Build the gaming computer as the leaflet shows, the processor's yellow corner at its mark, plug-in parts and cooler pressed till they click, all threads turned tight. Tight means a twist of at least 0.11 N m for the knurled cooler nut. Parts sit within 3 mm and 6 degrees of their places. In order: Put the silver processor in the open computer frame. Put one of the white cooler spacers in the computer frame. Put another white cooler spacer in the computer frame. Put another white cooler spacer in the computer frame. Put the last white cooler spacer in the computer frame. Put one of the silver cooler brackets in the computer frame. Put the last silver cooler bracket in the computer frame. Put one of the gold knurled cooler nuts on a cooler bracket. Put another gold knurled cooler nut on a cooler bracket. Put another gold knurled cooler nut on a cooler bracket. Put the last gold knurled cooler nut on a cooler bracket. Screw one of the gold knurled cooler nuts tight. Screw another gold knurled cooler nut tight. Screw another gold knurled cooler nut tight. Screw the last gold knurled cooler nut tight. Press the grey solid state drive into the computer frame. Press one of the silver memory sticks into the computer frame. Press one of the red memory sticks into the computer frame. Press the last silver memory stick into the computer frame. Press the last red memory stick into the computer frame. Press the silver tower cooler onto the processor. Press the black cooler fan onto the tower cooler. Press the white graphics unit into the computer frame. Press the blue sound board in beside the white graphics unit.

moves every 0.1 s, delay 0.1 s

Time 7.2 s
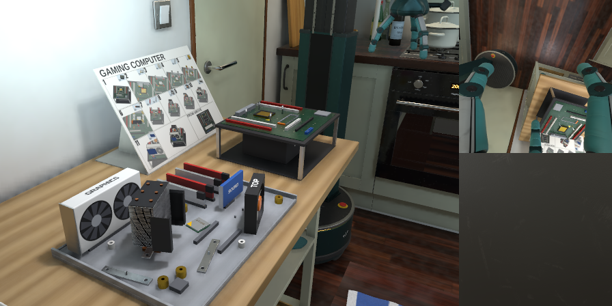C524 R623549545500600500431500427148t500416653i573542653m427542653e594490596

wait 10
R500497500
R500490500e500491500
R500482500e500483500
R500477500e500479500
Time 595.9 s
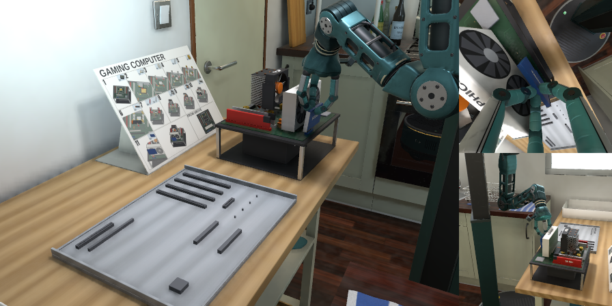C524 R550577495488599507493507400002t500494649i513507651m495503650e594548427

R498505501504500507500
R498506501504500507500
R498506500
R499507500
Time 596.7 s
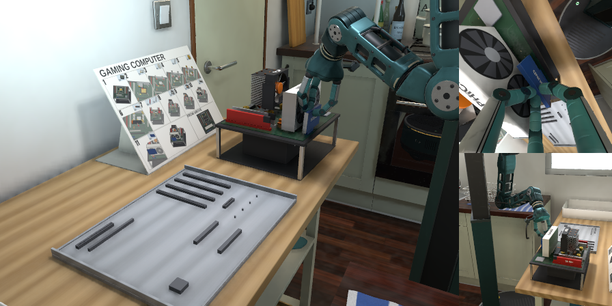C524 R549579496479597514492512401002t500494649i513507650m495503650e598547421

hold
Ri463479470m531482469
hold
hold
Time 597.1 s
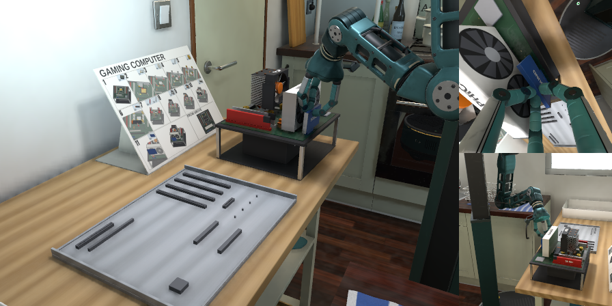C524 R549579496479597514492513401002t500494649i513508650m495503650e598547421

R499508499
R499503499
R499499499
R500497499
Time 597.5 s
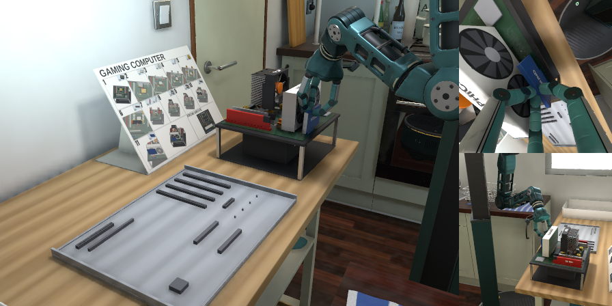C524 R549579496479597513492512401002t500494649i513508650m495503650e597547422

hold
hold
R500501499
R500505499
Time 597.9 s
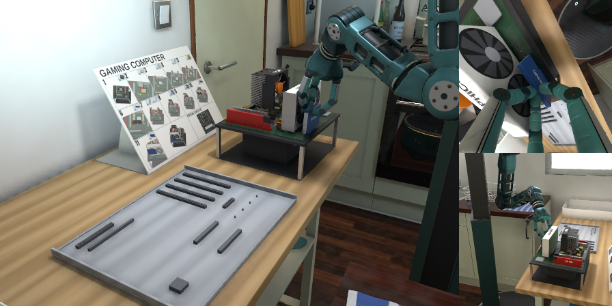C524 R549578496479597513492511401002t500493649i513508650m495503650e597547422

R500507499
R500509499
hold
hold
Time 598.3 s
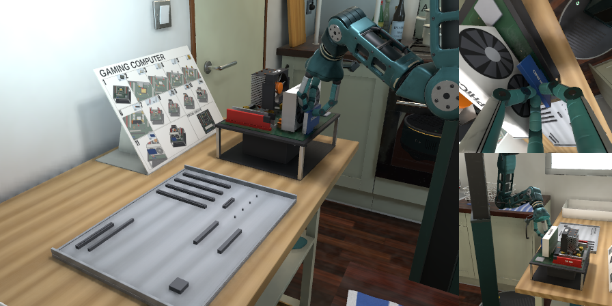C524 R549579496479597514492512401002t500493649i513508650m495503650e598547421

R500506499
R500504499
hold
R500504499
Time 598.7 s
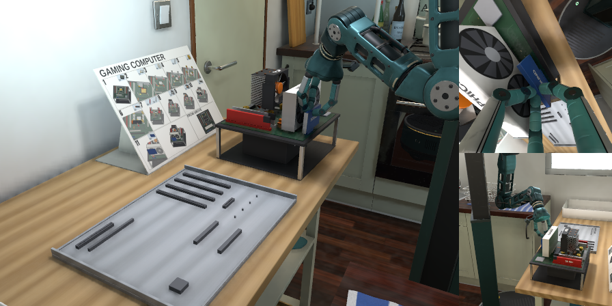C524 R549579496479597513492512401002t500494649i513508650m495503650e598547422

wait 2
R500503499t500522484i466480473m528484473
R500502499t500509494i479488488m515492488
R501501498t500494501i496498499m496502500
R501500498t500488503i503502502m489506502
R501491498t500487504i503502503m488507503
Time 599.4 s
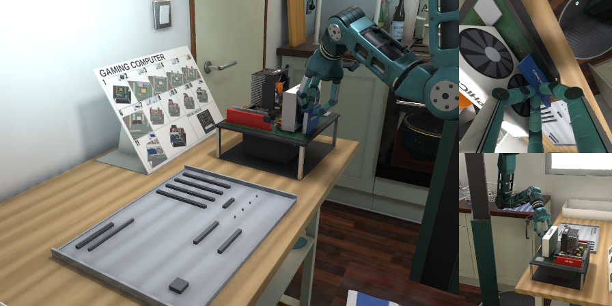C524 R549578496479597513491512401006t500490650i514508650m493504650e598547421

R501482499t500489503i504502503m489506503
R500484500t500496501i502501501m495503502
Rt500501500m499501501
Rt500503499i499500499
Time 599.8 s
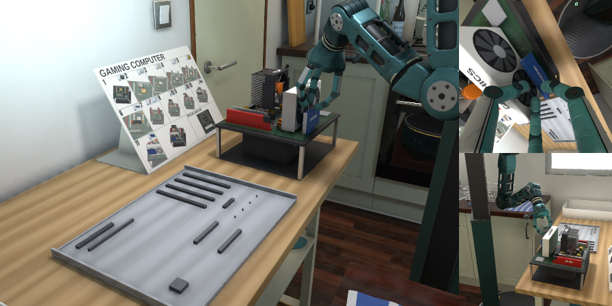C524 R550573495479597513491512401025t500478653i517510653m482510653e597547423

hold
hold
R500495500m500500499e500495500
R500487500e500487500
R500482501m501500499e500480500
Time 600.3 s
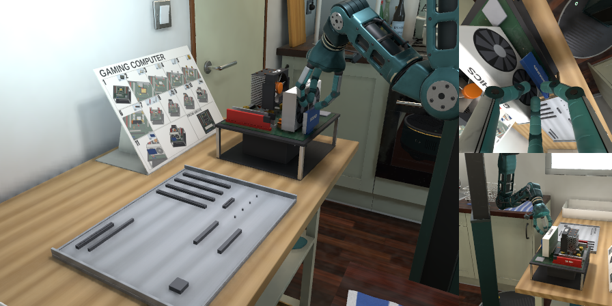C524 R550572495479597513491512401022t500481652i516509652m483510653e597547423

R500483501e500481499
R500489500m501500500e500488499
hold
hold
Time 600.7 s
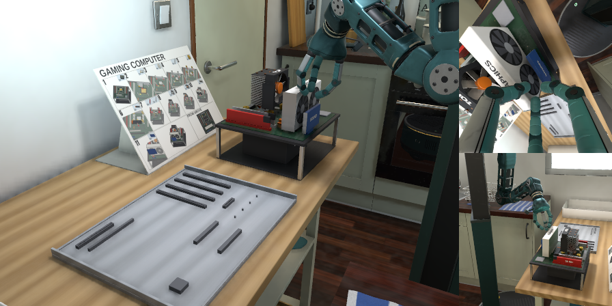C524 R549566496479597513491512401021t500481652i516509652m483510652e596540423

hold
hold
R497490503499499499500t500497500i503502500m497502500
R491480504498499497500t500491500i508505500m492505500
R474479503495497494500t500486500i512507500m488507500
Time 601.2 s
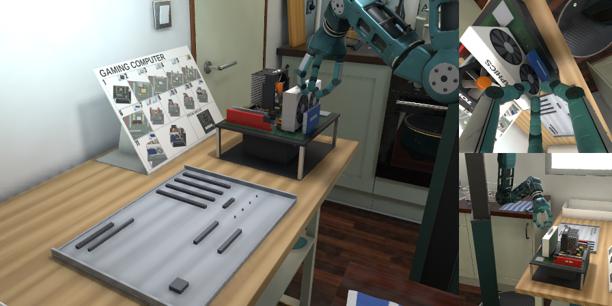C524 R549564496479597513492511401022t500480652i517510652m483510652e595540424

R458484495493495492500t500484500i514508500m486508500
R456486477495493493500
R462487459499491497500
R469490448502490499500
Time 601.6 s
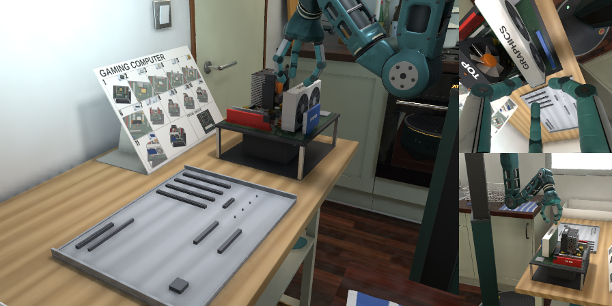C524 R535557493488599505499505400055t500463652i531518652m469518652e583542440

R472492445504489501500
R473493445506489502500
R475493448506490503500
R481494457504492505500
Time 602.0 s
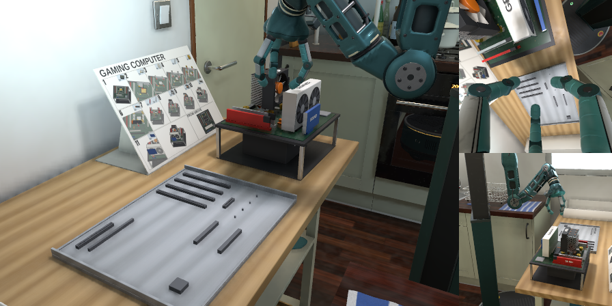C524 R523553471487599510514512402060t500462652i533519652m467519652e581542439

R490495467502495507500
R497497481
R501499493500499502500
R500500499
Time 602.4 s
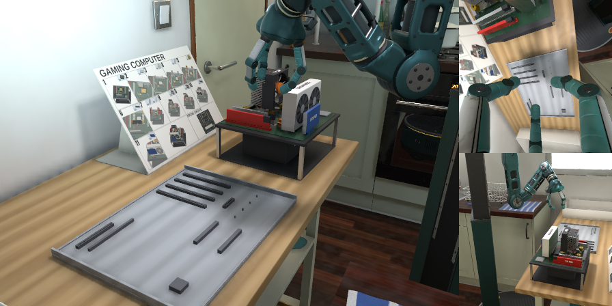C524 R517551457479597514520518404060t500462652i533519652m467519652e582542439

hold
R499500501
hold
hold
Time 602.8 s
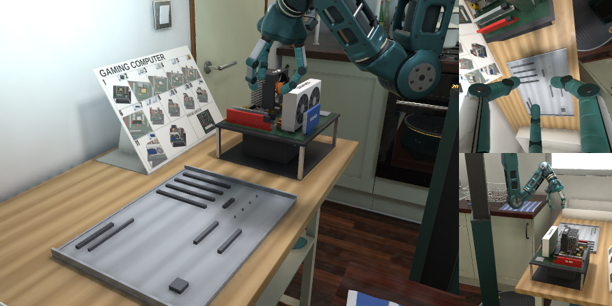C524 R517551457479597513521518404060t500462652i533519652m467519652e582542439

hold
hold
hold
hold
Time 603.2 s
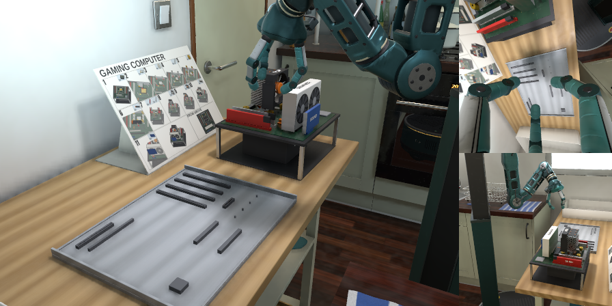C524 R517551457479597513521518404060t500462652i533519652m467519652e582542439

hold
hold
hold
hold
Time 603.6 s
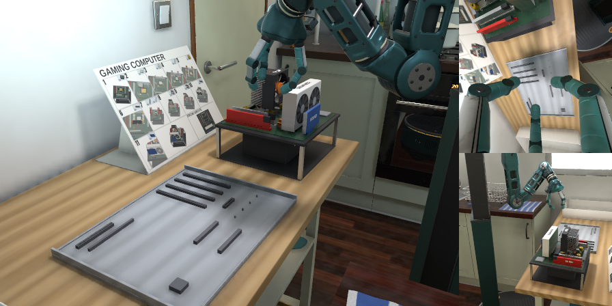C524 R517551457479597513521518404060t500462652i533519652m467519652e582542439

hold
hold
hold
hold
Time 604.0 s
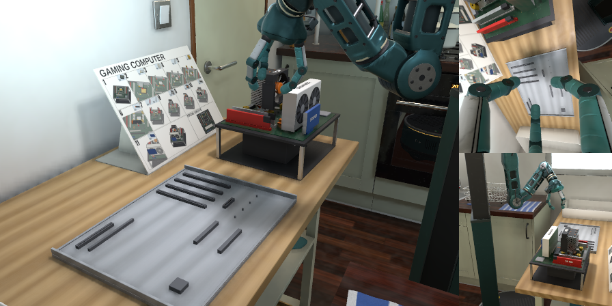C524 R517551457479597513521518404060t500462652i533519652m467519652e582542439

done
